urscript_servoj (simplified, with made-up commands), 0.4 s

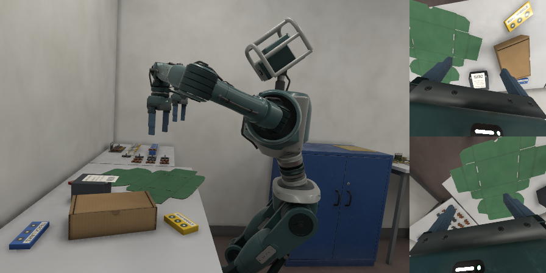R joints 112 29 -94 85 -72 98 -123, 490 -123 294, 0 0 -100, 0 100 0, 110. L joints 112 50 -96 102 106 -98 53, 446 230 270, 0 0 -100, 0 100 0, 110. Torso joints 376. Base. Camera 71 1118 379, 22 -97 -12, -97 -23 8
right: servoj([1.9504, 0.5013, -1.6400, 1.4825, -1.2484, 1.7125, -2.1487])
right: rq_move(0)
left: servoj([1.9573, 0.8703, -1.6671, 1.7788, 1.8559, -1.7140, 0.9173])
left: rq_move(0)
set_torso([0.376])
set_base([0.000, 0.000, 0.0000])

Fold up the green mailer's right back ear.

right: servoj([1.8450, 0.5119, -1.6807, 1.4563, -1.3381, 1.6227, -2.2042])
right: rq_move(88)
left: rq_move(49)
set_base([0.000, 0.000, -0.0001])
